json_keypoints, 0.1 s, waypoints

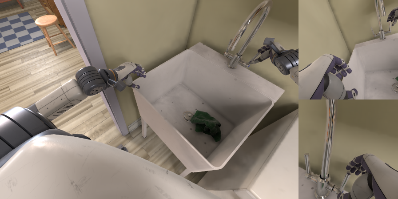R 848 -186 434, 43 35 -83, 90 -28 34, 60, tips 15 10 125, 21 84 126, 4 85 125, -12 85 122, -27 87 109. L 458 252 423, 37 -33 -87, -92 -2 -38, 40, tips 15 -19 124, 21 -75 126, 4 -75 125, -13 -75 122, -28 -77 109. Base. Camera 114 32 872, 50 26 -83, 45 -89 0
{"right": {"points": [796.8, -228.0, 534.4, 812.3, -175.2, 420.5, 884.0, -197.8, 447.9], "thumb": [14.7, 9.5, 124.6], "index": [21.2, 84.5, 125.6], "middle": [4.3, 84.7, 125.4], "ring": [-12.2, 85.0, 121.9], "little": [-27.3, 86.7, 109.1]}, "left": {"points": [413.1, 291.4, 527.3, 429.7, 251.5, 411.3, 485.3, 253.0, 434.5], "thumb": [15.1, -19.3, 124.1], "index": [21.4, -74.7, 125.9], "middle": [3.5, -74.5, 125.5], "ring": [-12.6, -74.8, 121.8], "little": [-28.1, -76.6, 109.3]}, "base": [0.0, 0.0, 0.000]}

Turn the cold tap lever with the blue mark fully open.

{"right": {"points": [783.2, -223.7, 524.0, 797.2, -169.8, 410.2, 869.8, -193.5, 436.7], "thumb": [14.8, 8.7, 124.7], "index": [21.3, 85.3, 125.4], "ring": [-12.2, 85.2, 121.9], "little": [-27.2, 87.2, 108.7]}, "left": {"points": [413.7, 292.4, 526.6, 429.6, 251.9, 410.7, 485.9, 253.0, 434.0], "thumb": [14.9, -18.9, 124.2], "index": [21.4, -75.2, 125.5], "ring": [-12.6, -74.7, 121.8], "little": [-28.0, -76.2, 109.3]}, "base": [0.0, 0.4, 0.000]}
